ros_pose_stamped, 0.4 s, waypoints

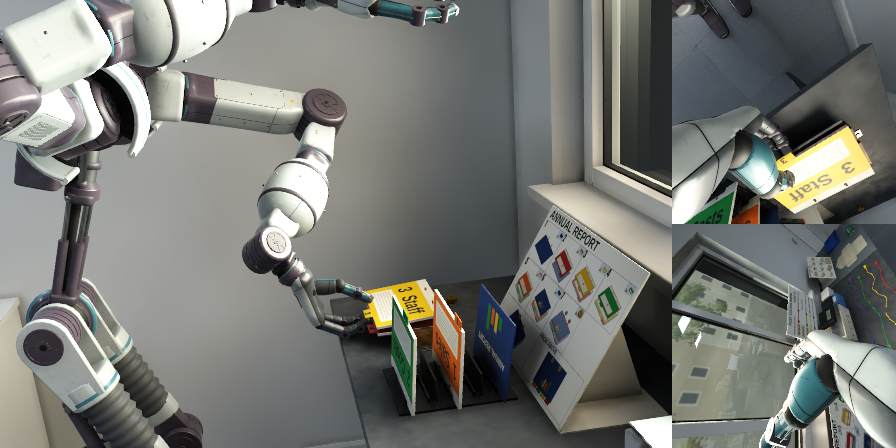R 626 -441 737, 95 30 -1, 27 -87 -41, 119, tips 21 -14 152, 30 130 154, 6 130 155. L 527 -29 66, 98 -5 -21, 21 3 98, 25, tips 21 -37 153, 34 -82 154, 9 -82 154. Base. Camera 396 -1630 740, 5 96 -28, 99 -9 -10
right_pose: {position: {x: 0.6258, y: -0.4405, z: 0.7374}, orientation: {x: -0.709, y: 0.041, z: -0.658, w: 0.250}}
right_gripper: {position: 0.1190}
right_thumb: {thumb_x: 0.0213, thumb_y: -0.0136, thumb_z: 0.1519}
right_index: {index_x: 0.0299, index_y: 0.1296, index_z: 0.1536}
right_middle: {middle_x: 0.0058, middle_y: 0.1302, middle_z: 0.1545}
left_pose: {position: {x: 0.5272, y: -0.0288, z: 0.0656}, orientation: {x: 0.552, y: 0.548, z: 0.422, w: 0.466}}
left_gripper: {position: 0.0250}
left_thumb: {thumb_x: 0.0215, thumb_y: -0.0366, thumb_z: 0.1529}
left_index: {index_x: 0.0342, index_y: -0.0819, index_z: 0.1540}
left_middle: {middle_x: 0.0094, middle_y: -0.0821, middle_z: 0.1542}
base: {forward: 0.0000, left: 0.0000, turn_left: 0.000}

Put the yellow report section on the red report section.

right_pose: {position: {x: 0.6254, y: -0.4404, z: 0.7376}, orientation: {x: -0.709, y: 0.041, z: -0.658, w: 0.250}}
right_thumb: {thumb_x: 0.0212, thumb_y: -0.0135, thumb_z: 0.1519}
left_pose: {position: {x: 0.5249, y: -0.0290, z: 0.0656}, orientation: {x: 0.552, y: 0.548, z: 0.422, w: 0.466}}
left_gripper: {position: 0.0223}
left_thumb: {thumb_x: 0.0215, thumb_y: -0.0363, thumb_z: 0.1532}
left_index: {index_x: 0.0337, index_y: -0.0798, index_z: 0.1540}
left_middle: {middle_x: 0.0094, middle_y: -0.0790, middle_z: 0.1542}
